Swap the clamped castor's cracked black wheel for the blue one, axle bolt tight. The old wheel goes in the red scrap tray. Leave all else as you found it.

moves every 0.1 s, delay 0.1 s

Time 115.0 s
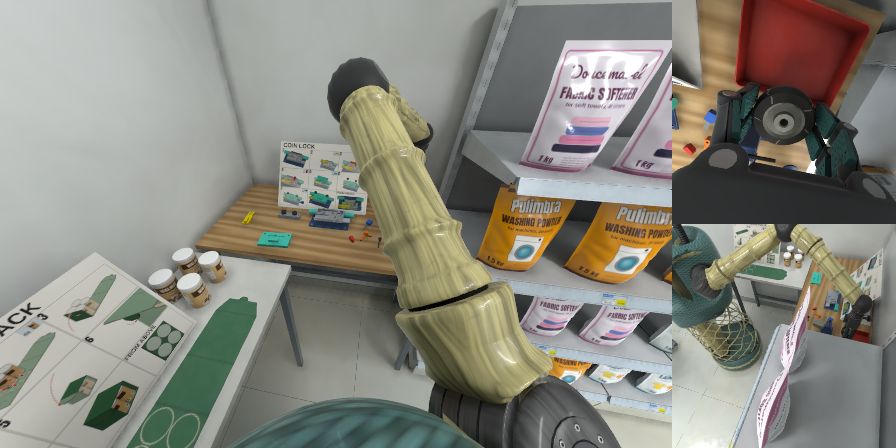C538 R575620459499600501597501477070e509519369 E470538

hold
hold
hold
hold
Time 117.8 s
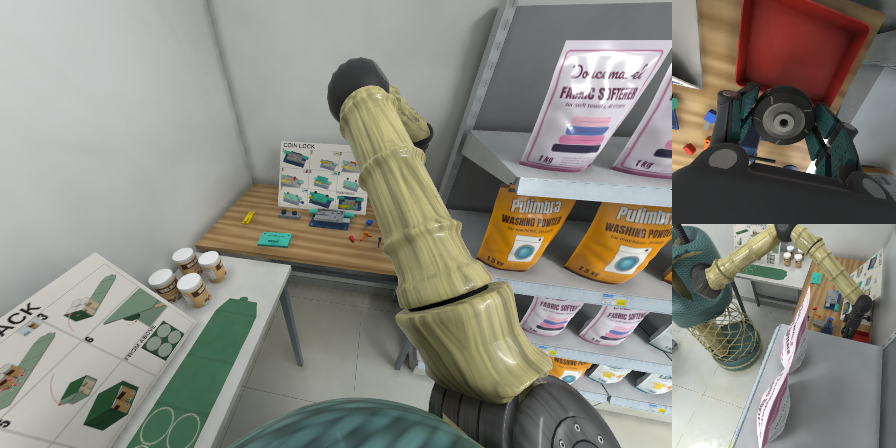C538 R575620459499600501597501477070e509519369 E470538

hold
hold
hold
hold
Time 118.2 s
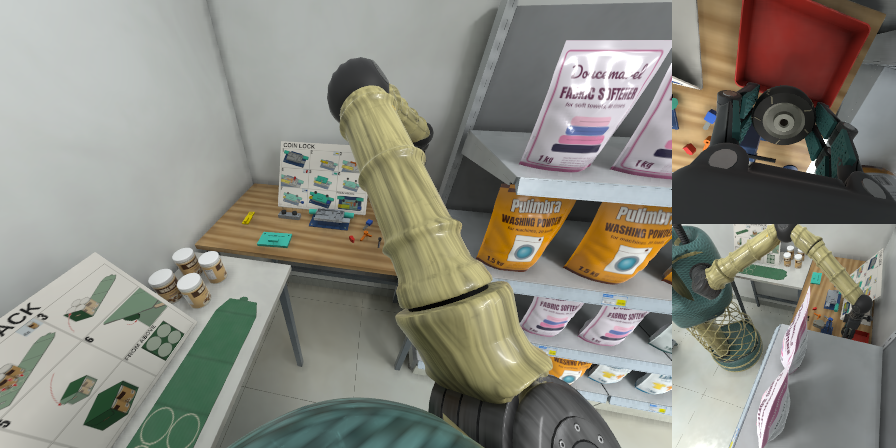C538 R575620459499600501597501477070e509519369 E470538

hold
hold
hold
hold
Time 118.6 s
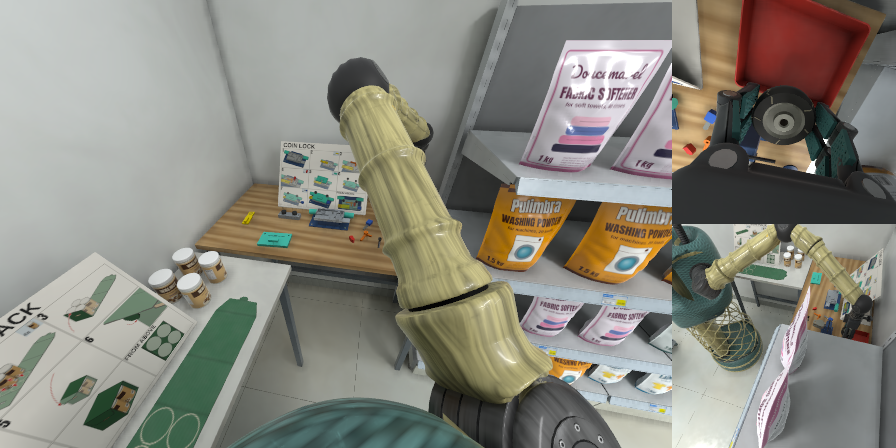C538 R575620459499600501597501477070e509519369 E470538

hold
hold
hold
hold
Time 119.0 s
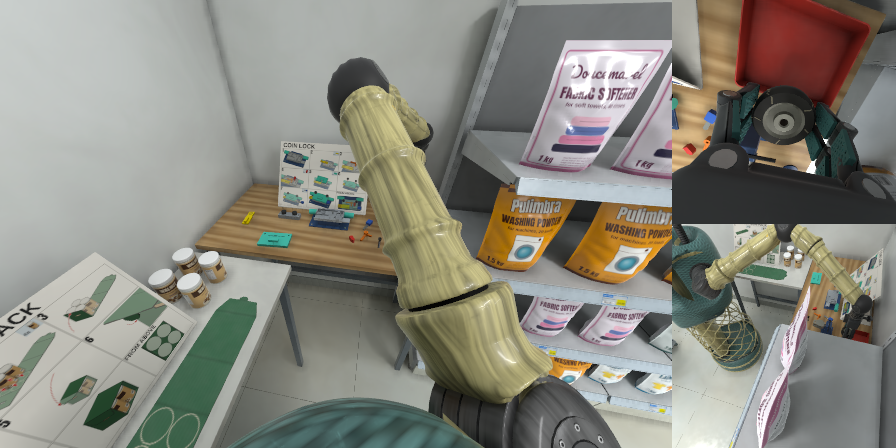C538 R575620459499600501597501477070e509519369 E470538

hold
hold
hold
hold
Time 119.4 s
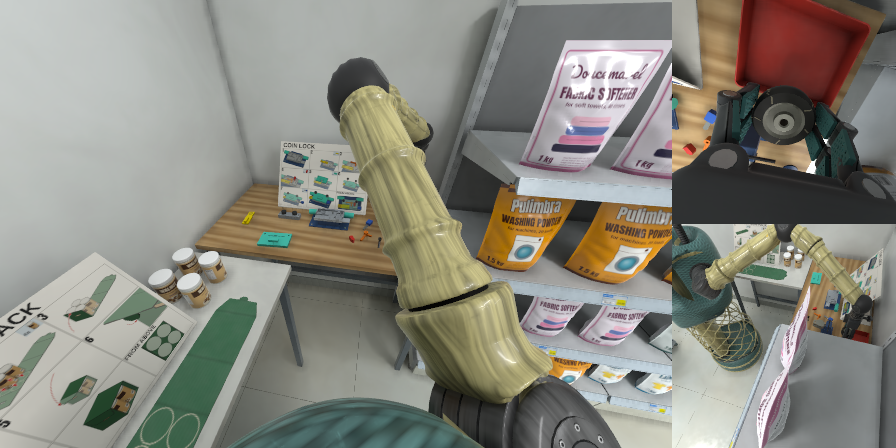C538 R575620459499600501597501477070e509519369 E470538

hold
hold
hold
hold
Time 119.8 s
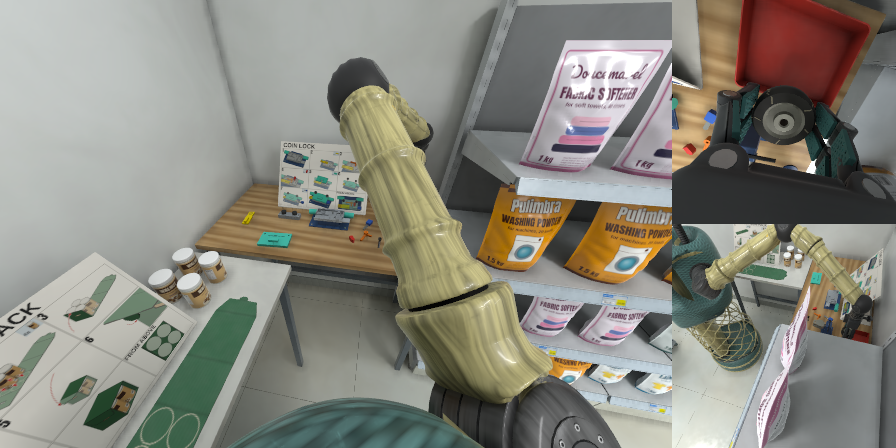C538 R575620459499600501597501477070e509519369 E470538

hold
hold
hold
hold
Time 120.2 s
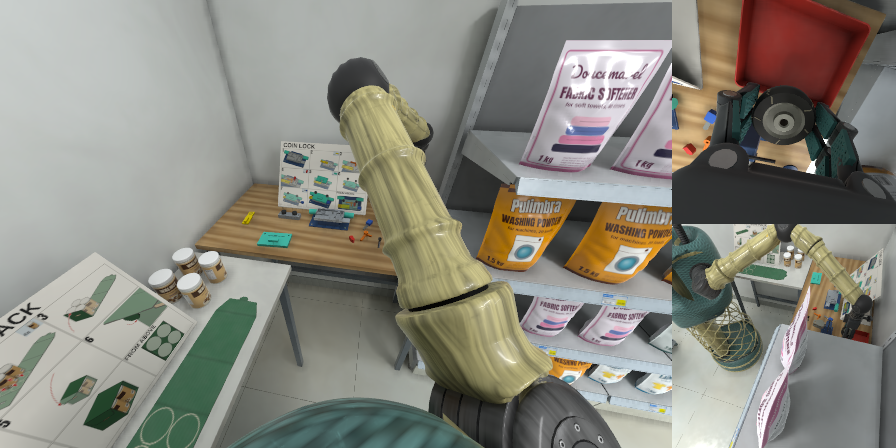C538 R575620459499600501597501477070e509519369 E470538

hold
hold
hold
hold
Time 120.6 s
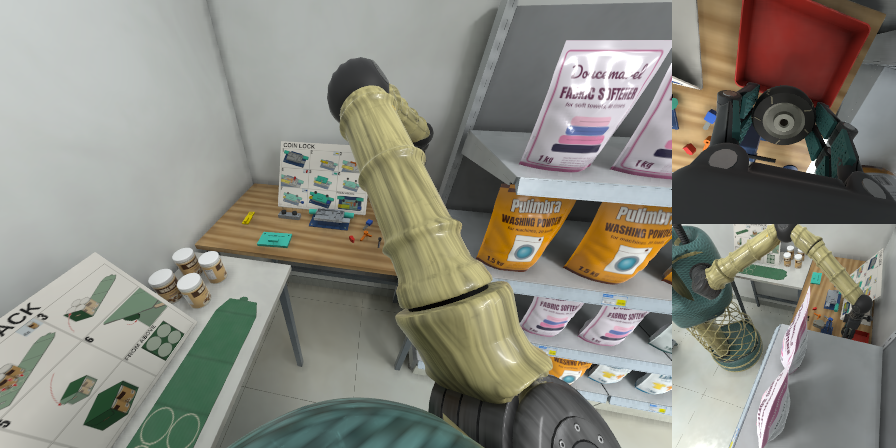C538 R575620459499600501597501477070e509519369 E470538

hold
hold
hold
hold
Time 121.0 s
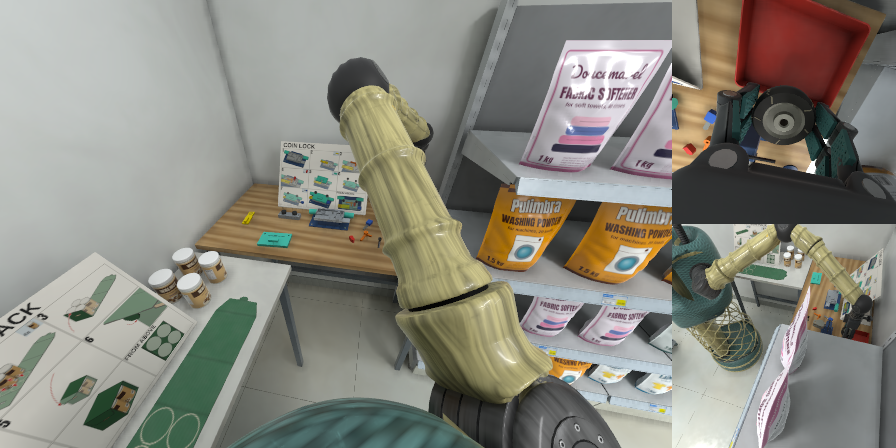C538 R575620459499600501597501477070e509519369 E470538

hold
hold
hold
hold
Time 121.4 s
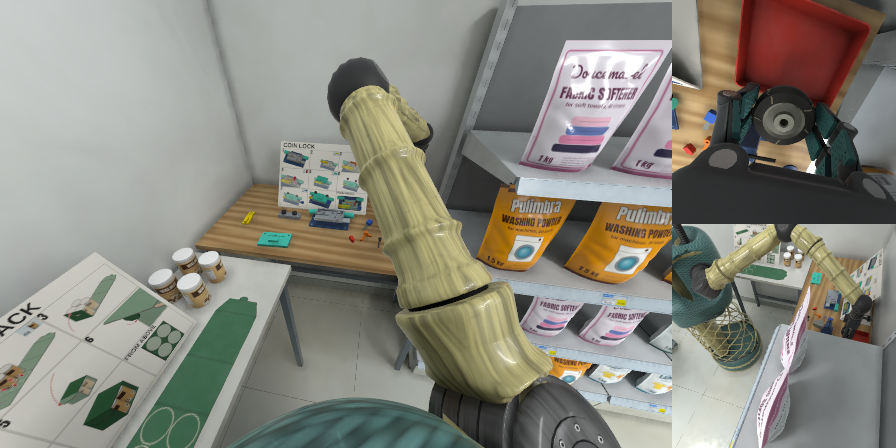C538 R575620459499600501597501477070e509519369 E470538

hold
hold
hold
hold
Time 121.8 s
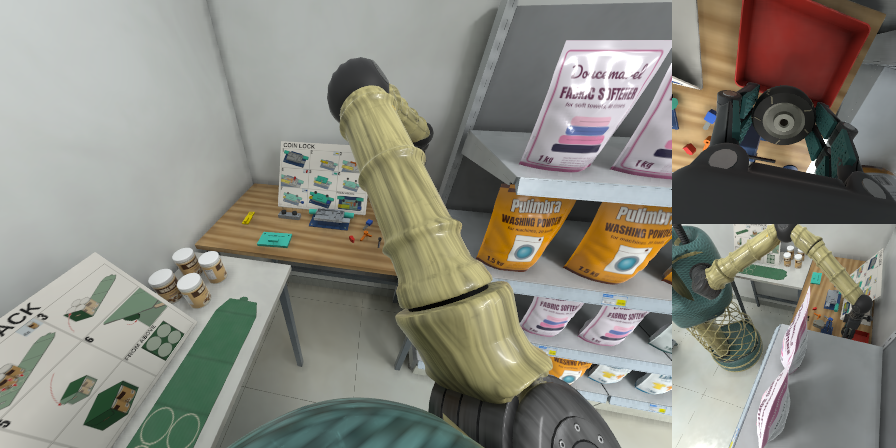C538 R575620459499600501597501477070e509519369 E470538

hold
hold
hold
hold
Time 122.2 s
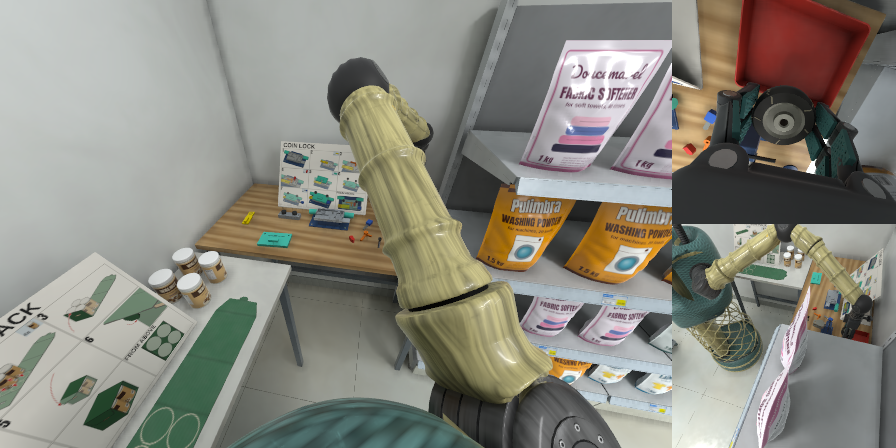C538 R575620459499600501597501477070e509519369 E470538

hold
R500500501
R502506510
R505515521500499500500
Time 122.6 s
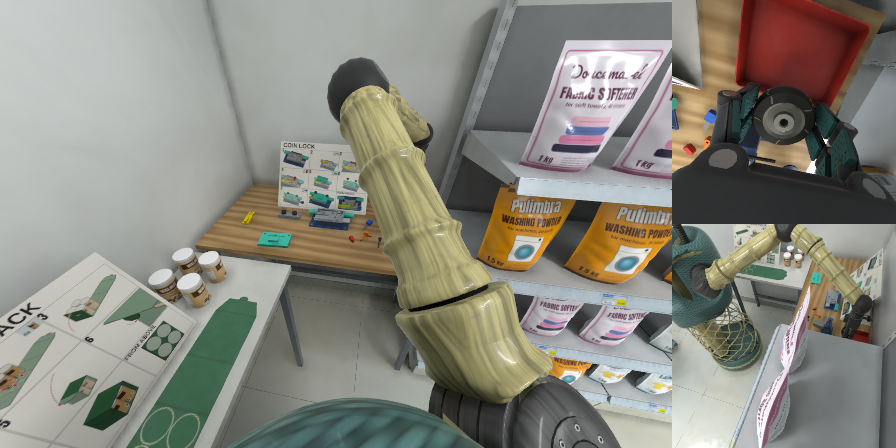C538 R575621460500600501597501477070e510520370 E470538

R508524530
R508529534500499500500e520537522
R506535525e514536518
R503540512501499500500e508530513
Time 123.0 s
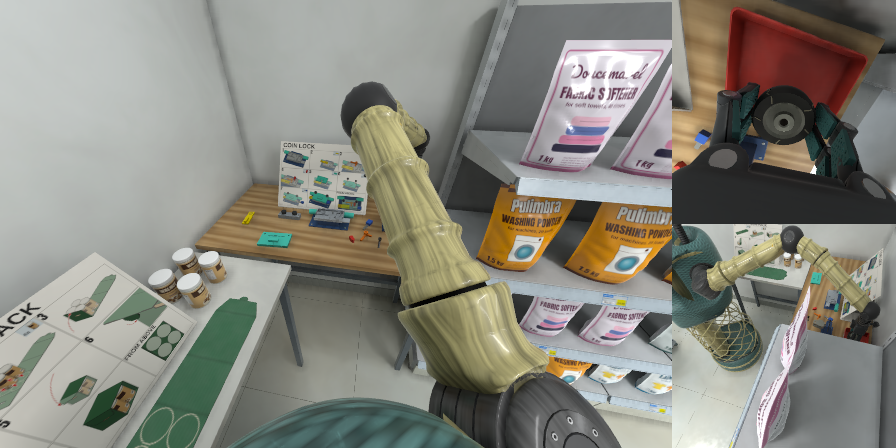C538 R578632472500600499598500479070e517535378 E470538

R501534503e504519507
R499524500
R499515499
R499510499501500500510
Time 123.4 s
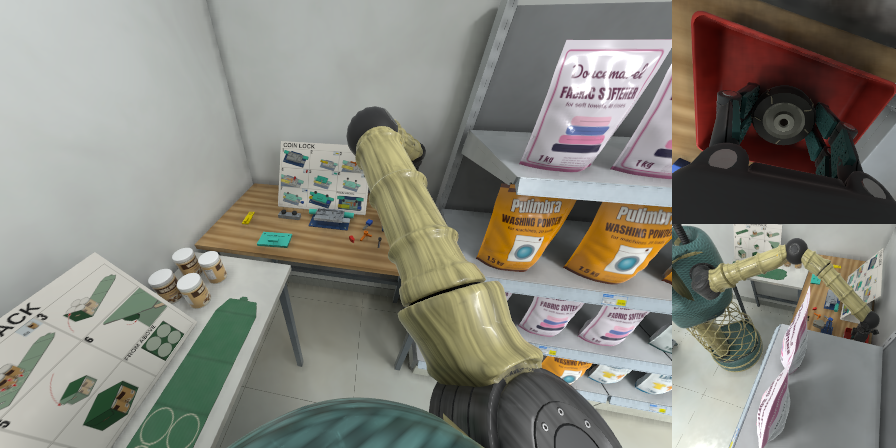C538 R579645474499600500598501479070e519541381 E470538

R500505499
hold
hold
hold
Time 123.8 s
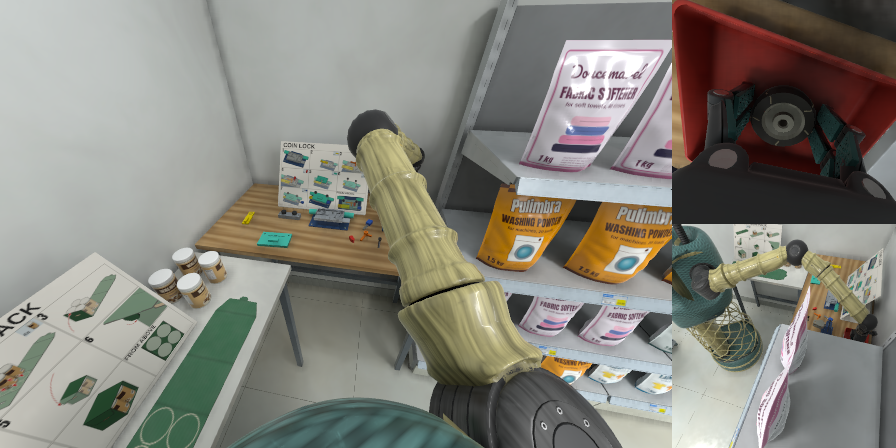C538 R579647474499600501598501479080e519542381 E470538

hold
hold
hold
hold
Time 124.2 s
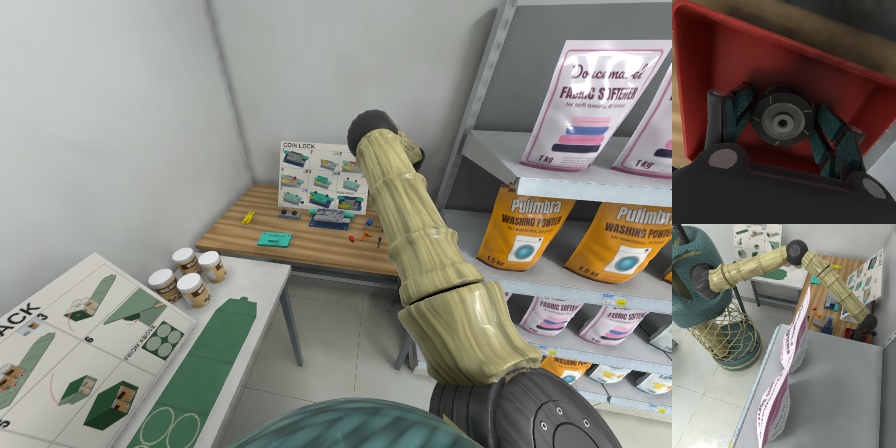C538 R579647474499600501598501479080e519542381 E470538

hold
R499485499
R499470498
R499455495e494477491
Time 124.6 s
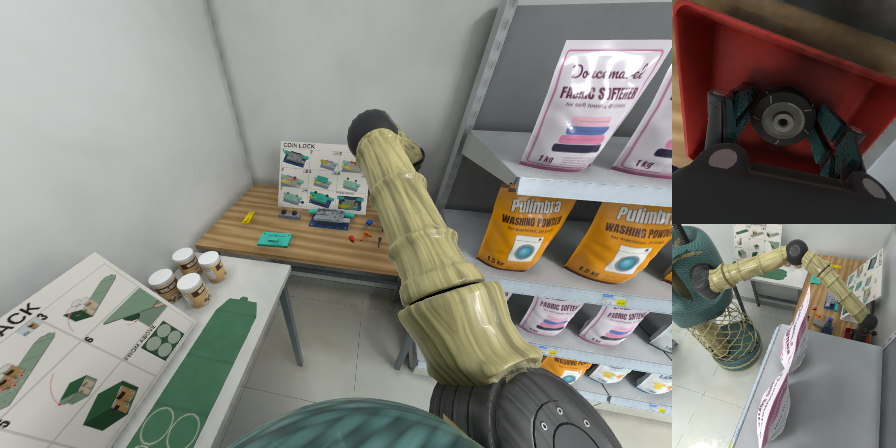C538 R579646474499600500598501479080e519540380 E470538

R500451488
R501455475
R502464462499500500514
R503471453e481463476
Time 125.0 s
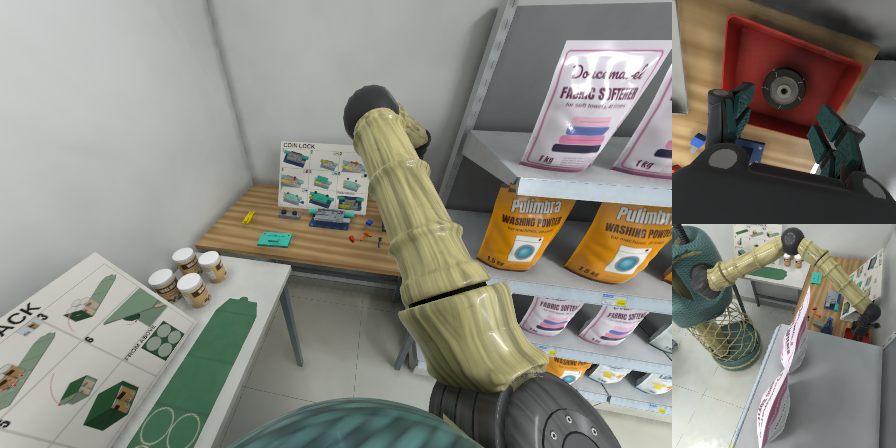C538 R579625466499600501598501479080e514523372 E470538

R503478448e480466475
R503486446e482468475
R504492445e485471476
R504496445e487473477
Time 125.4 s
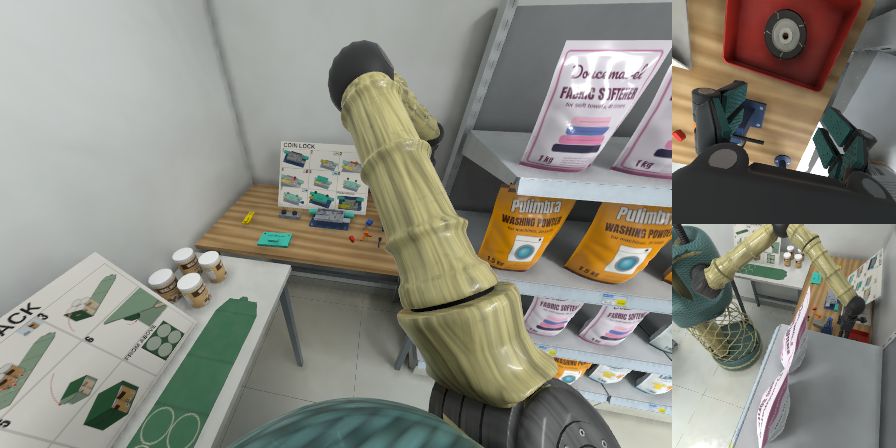C538 R581617445499600501598501480094e507508362 E470538

R503498444e489475477
R502499444e490477477
R503500444e492479478
R504500444e494479478
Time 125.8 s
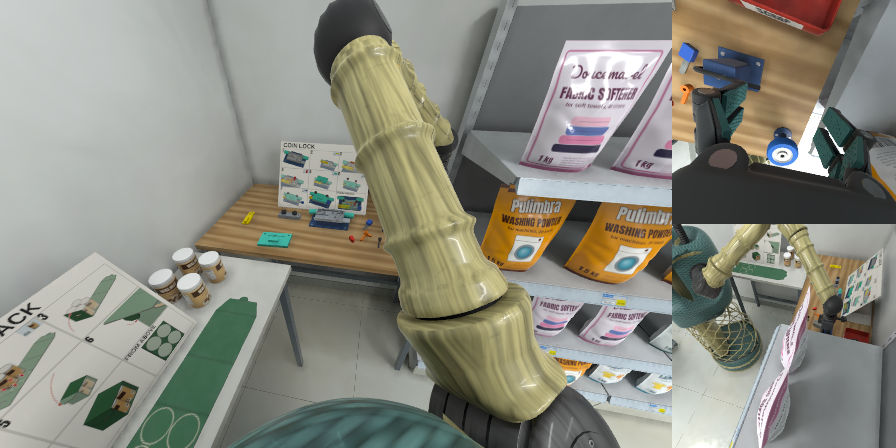C538 R582616421499600501598501480094e503497351 E470538

R503500446e495480479
R503501451e497482482
R502503458e499486486
R502510472e501495495
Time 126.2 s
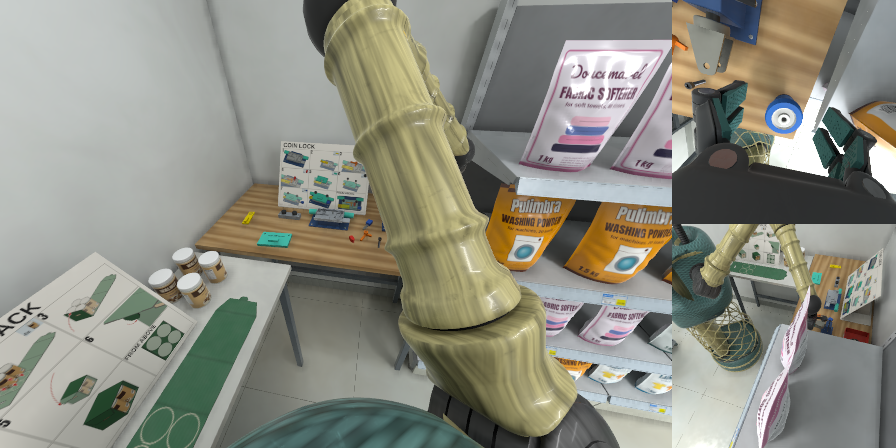C538 R584617400499600501598501480094e503489343 E470538

R501516486
R500513495
hold
hold
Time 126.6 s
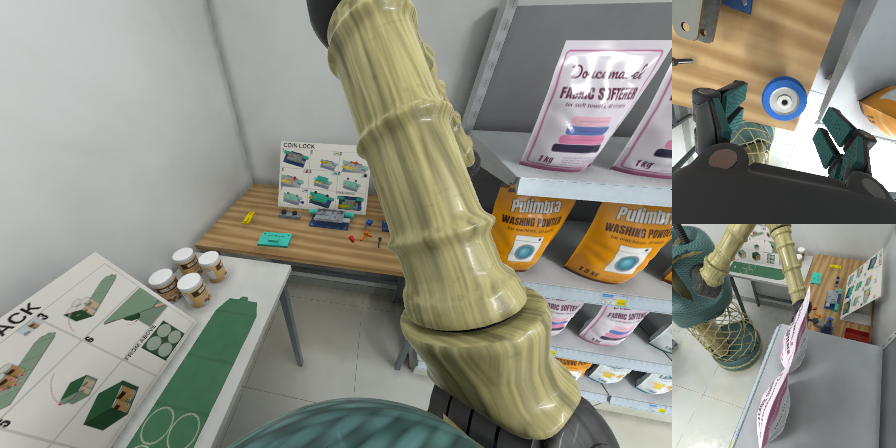C538 R584622394500600500598500480094e504489344 E470538

hold
hold
hold
R500500500
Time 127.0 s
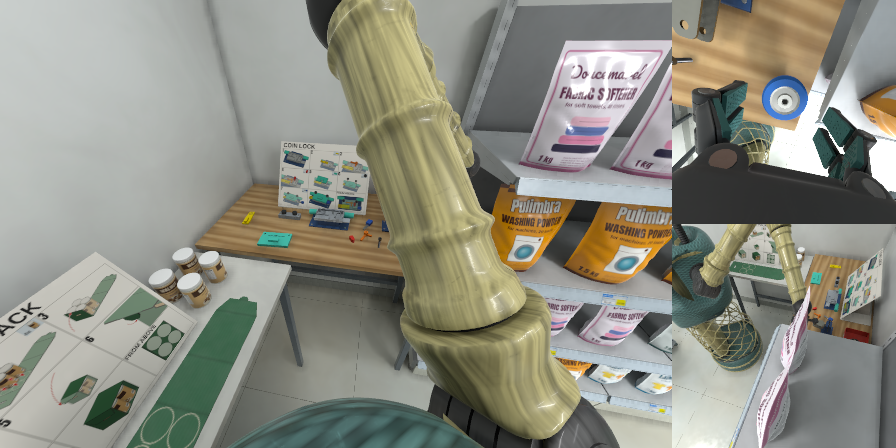C538 R584622394500600500598500480094e504489344 E470538

hold
hold
hold
hold
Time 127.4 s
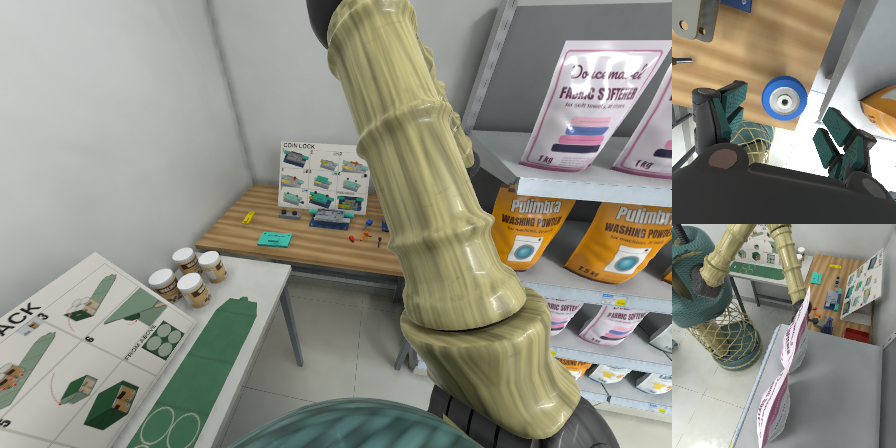C538 R584622394500600500598500480094e504489344 E470538

hold
hold
hold
hold
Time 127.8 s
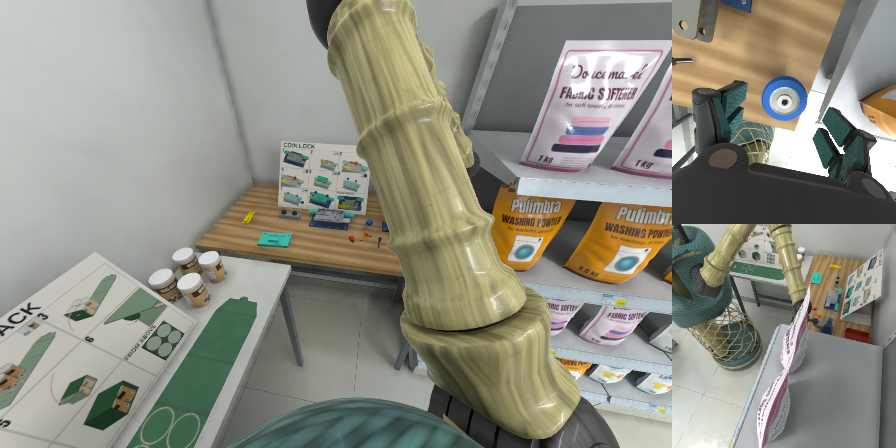C538 R584622394500600500598500480094e504489344 E470538

hold
hold
hold
hold
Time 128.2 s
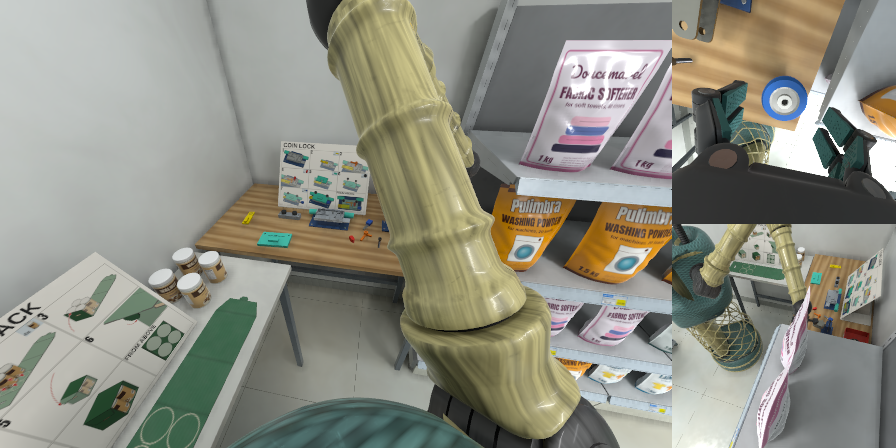C538 R584622394500600500598500480094e504489344 E470538

hold
hold
hold
hold
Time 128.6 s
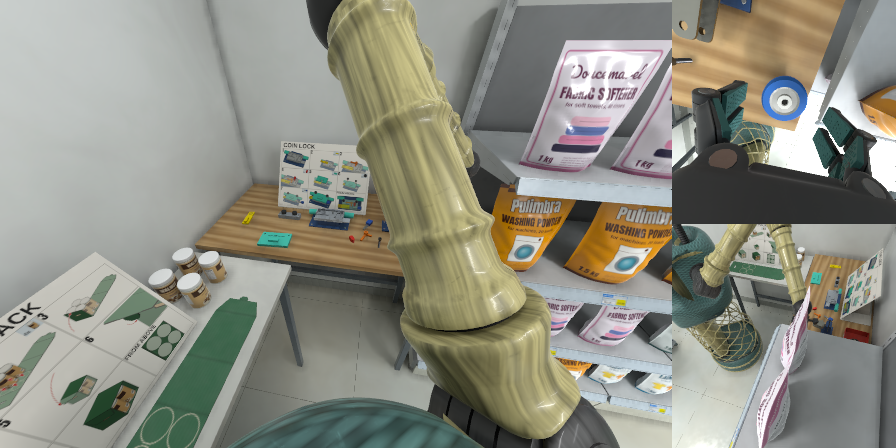C538 R584622394500600500598500480094e504489344 E470538

hold
hold
R500509500
R500520500
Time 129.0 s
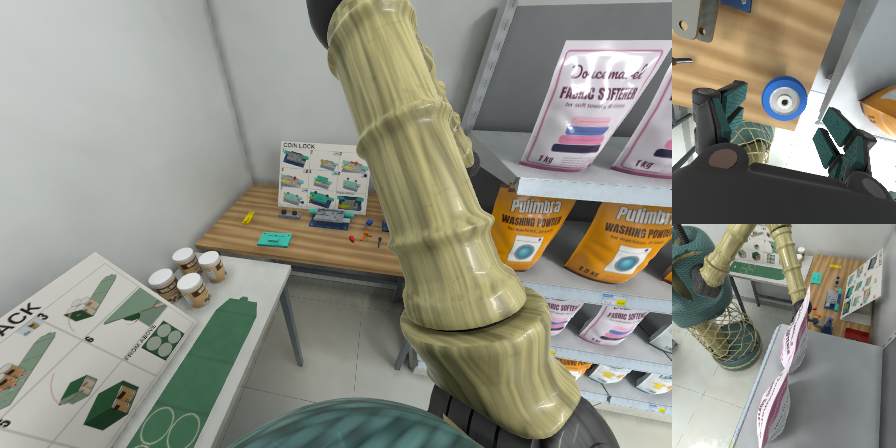C538 R584622394500600500598500480094e504490345 E470538

R500525500e508509513
R501524500e506510513
R500520500
R499515499
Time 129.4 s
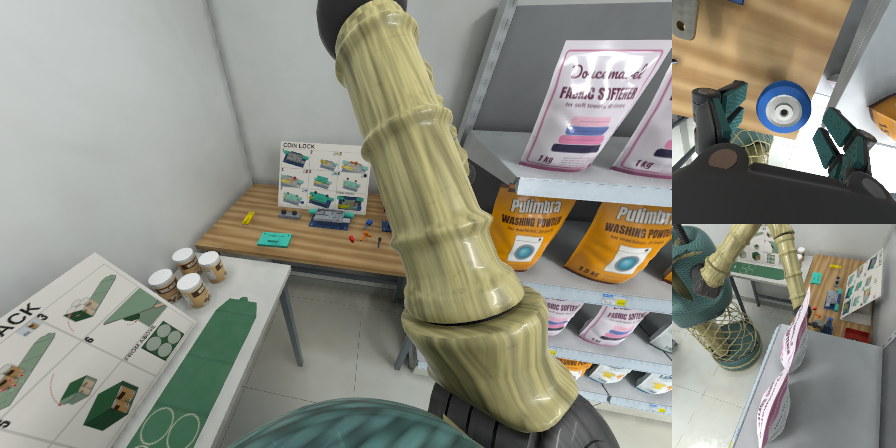C538 R584632394500600500598500480094e508494350 E470538

R500508500
hold
hold
R499499499500500500464
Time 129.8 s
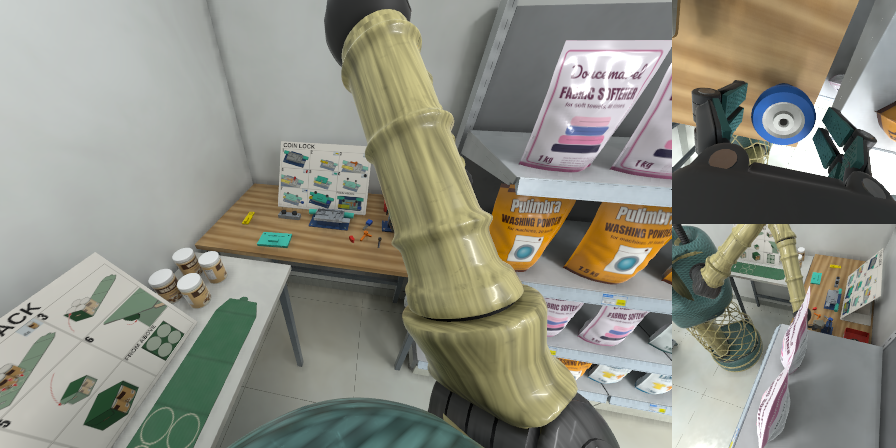C538 R584635394500600500598500479094e509495351 E470538

hold
hold
hold
hold
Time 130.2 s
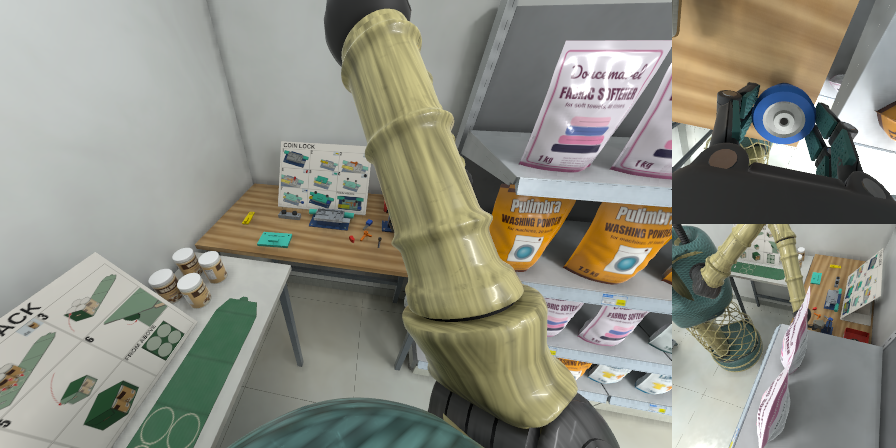C538 R584635394500600500598500479070e509494351 E470538

hold
hold
hold
hold
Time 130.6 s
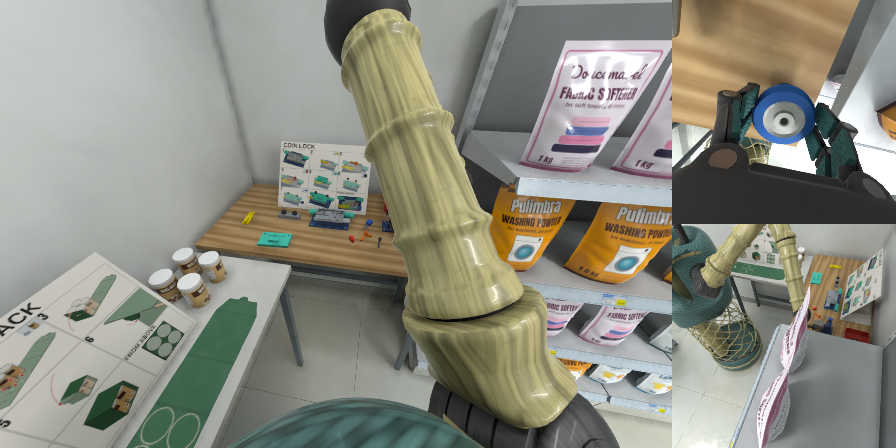C538 R584635394500600500598500479070e509494351 E470538

hold
hold
hold
R500492500
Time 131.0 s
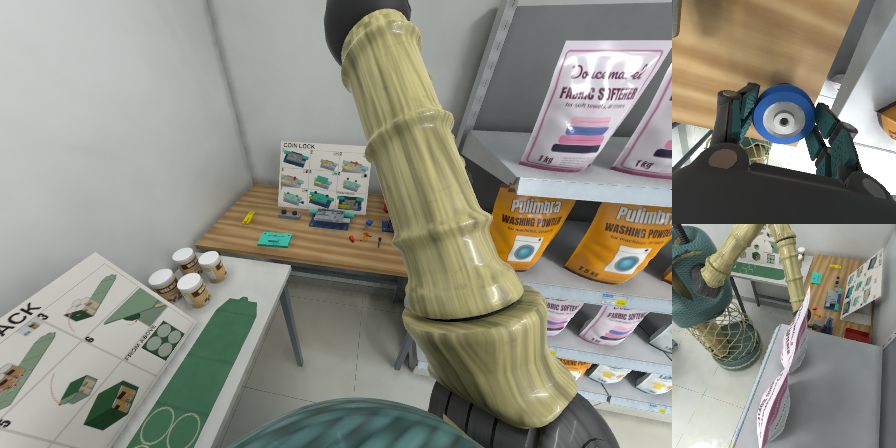C538 R584635394500600500598500479070e509494351 E470538

R500484500
R497480500e490494490
R493482500e487495490
R483489501e482498490
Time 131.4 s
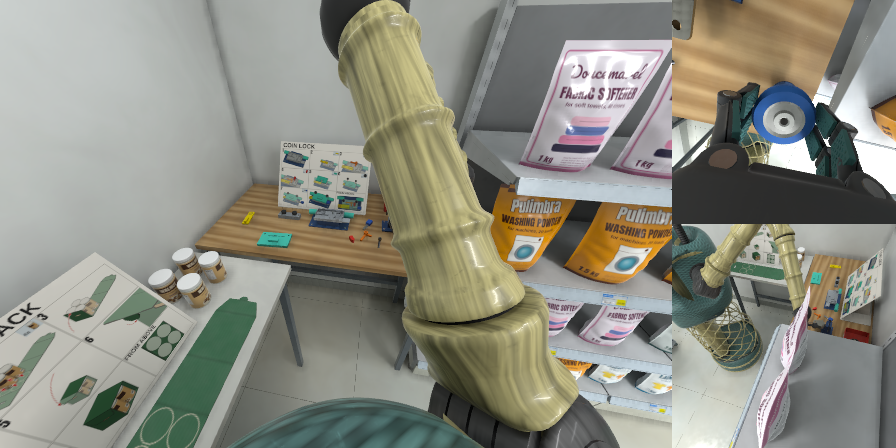C538 R583629394500600500598500479070e505492347 E469538

R471495502e475500488
R459499504e468503486
R452499504e464503483
R451499504e464504482
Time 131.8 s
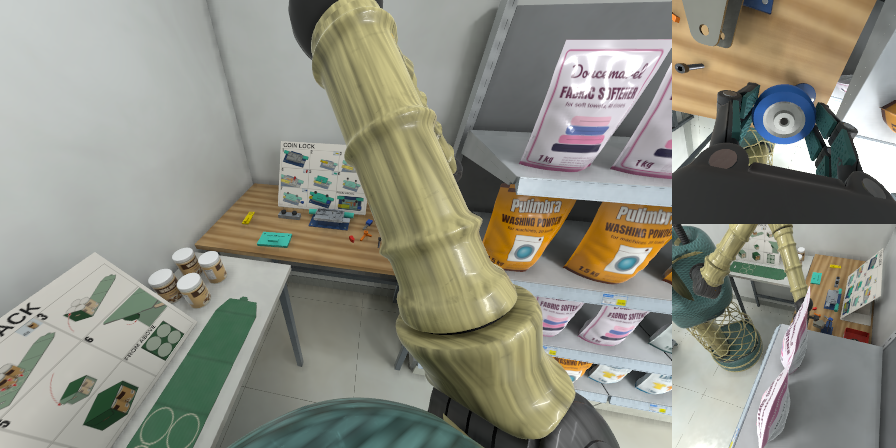C538 R570627396500600500598500480070e492493341 E470538

R455500504e468505483
R466508505e479507492
R478515506e490508502
R492516509e499509509
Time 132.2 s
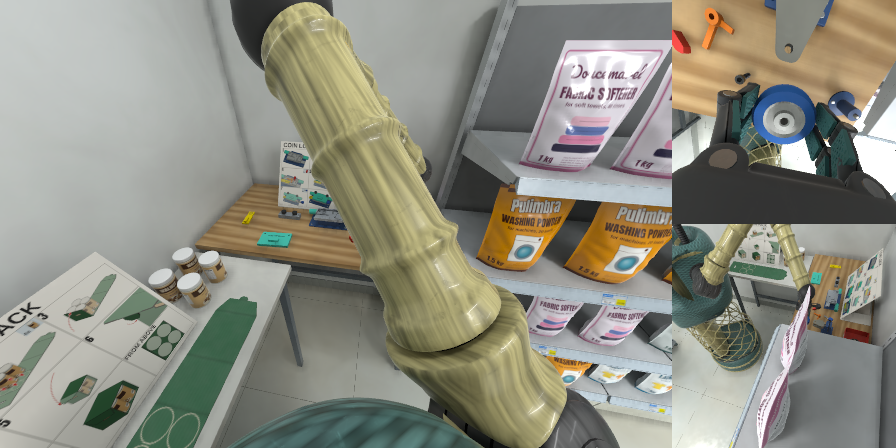C538 R553629398500600500598500480070e482496338 E470538

R500513511
R503507512
R503502513
R503500514
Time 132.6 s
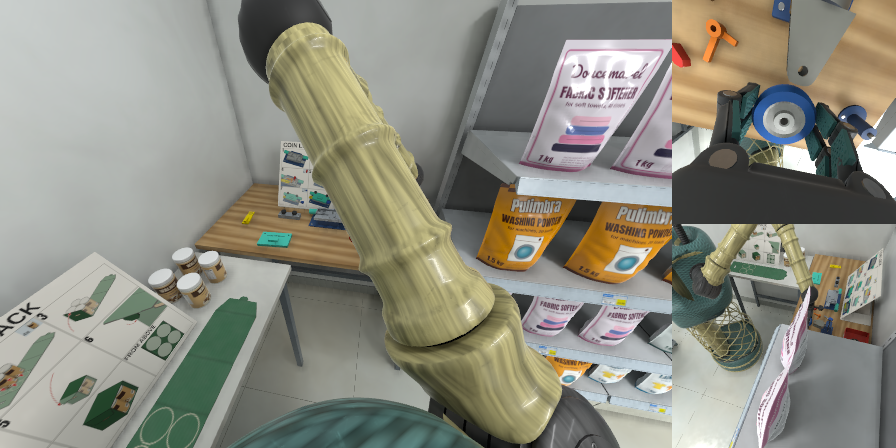C538 R552634402499600499598500479070e484499342 E470538

R503499514
R503499514
R502499513501500500500
R501500507
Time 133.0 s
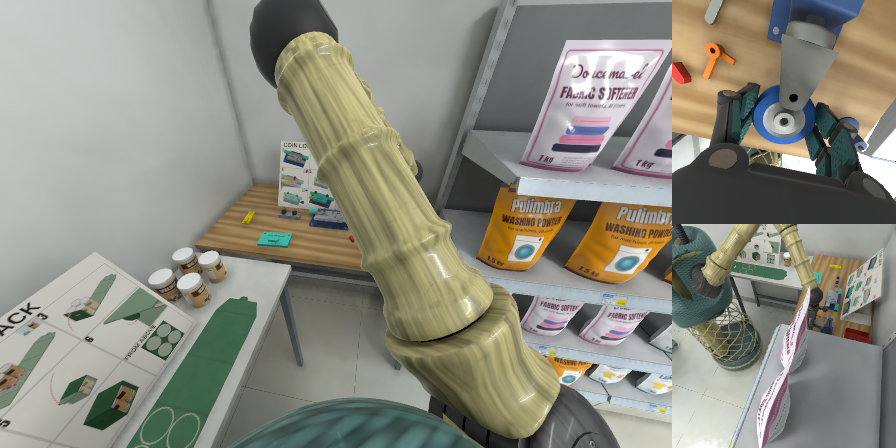C538 R554634409499600500598500480070e485501345 E470538

hold
R500499500
hold
hold
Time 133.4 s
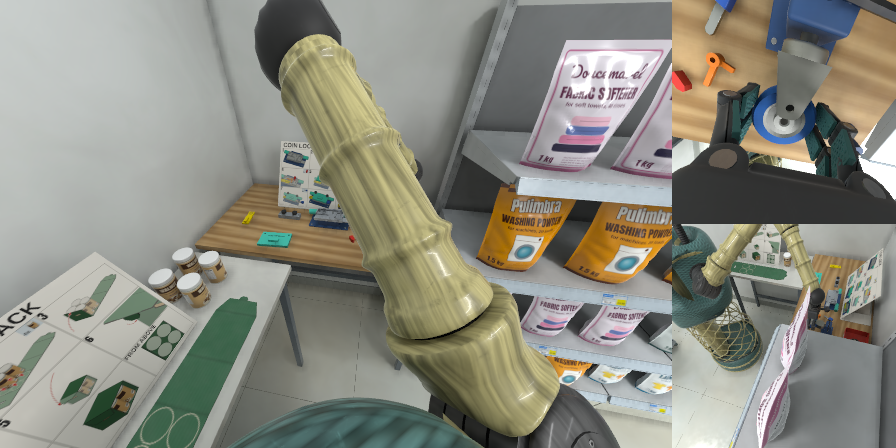C538 R554634410499600500598501479070e486501346 E470538

hold
R501499504
R502499508e498506505
R502500510e498507506
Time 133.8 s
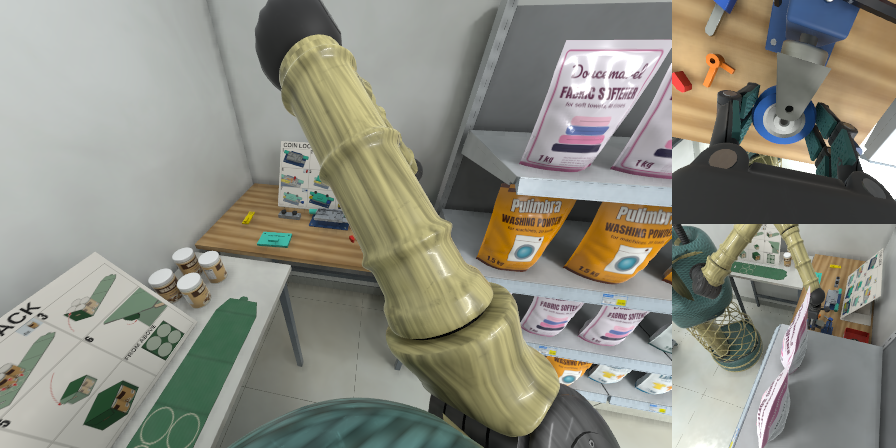C538 R554634411499600500598501479070e486502347 E470538

R501500509e501504504
R500499505
R500499501
hold
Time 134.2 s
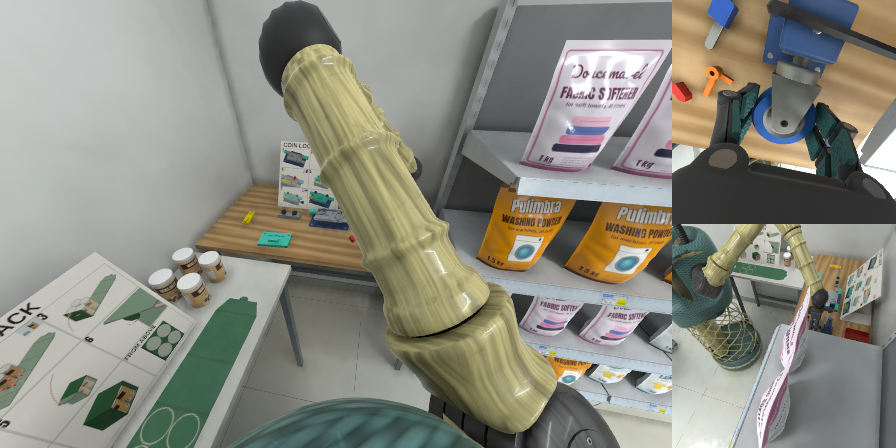C538 R555634414499600500598501479070e486504348 E470538

hold
hold
hold
hold
